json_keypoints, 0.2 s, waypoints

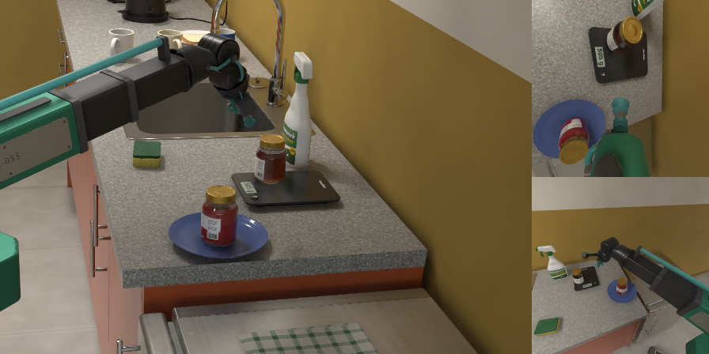R 239 754 205, 13 51 -85, 52 70 50, 40. Camera 1084 -750 831, -43 81 -40, 87 49 7
{"arm": {"points": [223.7, 693.2, 307.2, 223.8, 733.6, 190.3, 254.8, 775.4, 220.2]}}

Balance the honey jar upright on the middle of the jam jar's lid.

{"arm": {"points": [212.8, 740.8, 300.4, 213.0, 786.3, 185.4, 242.6, 827.6, 217.4]}}
